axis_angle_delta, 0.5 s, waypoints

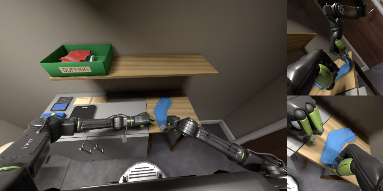R 346 -186 837, -8 6 -99, 100 -2 -8, 0, tips 15 38 126, 16 53 126, 6 45 63, -10 43 56, -22 42 51. L 368 -91 857, 7 -68 -73, -5 73 -69, 0, tips 21 -44 80, 18 -46 124, 6 -43 74, -10 -40 66, -22 -38 60. Base. Camera 101 -7 1441, 67 -5 -74, -8 -100 0

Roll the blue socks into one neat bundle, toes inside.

right position: 0.9 0.0 -0.3; rotation: 0.04 1.00 0.08 19.9; thumb: 0.1 1.7 -0.6; index: 0.2 -1.4 -0.5; middle: 0.0 0.0 0.0; ring: 0.0 0.0 0.0; little: 0.1 -0.1 0.0
left position: 0.0 0.0 0.0; thumb: 0.0 -0.1 0.1; index: 0.0 -0.1 0.1; middle: 0.0 0.0 0.0; ring: 0.0 0.0 0.0; little: 0.0 0.0 0.0
base: 0.0 0.0 0.0
